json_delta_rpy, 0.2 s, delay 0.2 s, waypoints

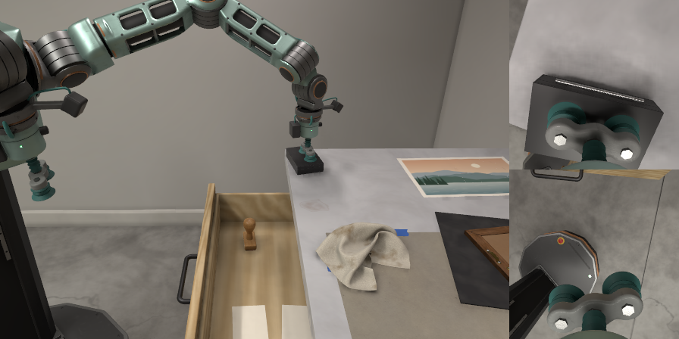R 460 19 1086, -2 15 -99, 91 -40 -8, 40. L 439 689 887, 2 3 -100, 83 -56 0, 0. Camera 1083 -172 1426, -61 63 -48, 72 70 0

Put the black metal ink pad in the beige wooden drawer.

{"right": {"position": {"x": -0.7, "y": 0.3, "z": 0.3}, "rotation": {"roll": 0.0, "pitch": -0.1, "yaw": -0.1}}, "left": {"position": {"x": -7.9, "y": -14.6, "z": 18.7}, "rotation": {"roll": 20.8, "pitch": -13.1, "yaw": -5.5}}}
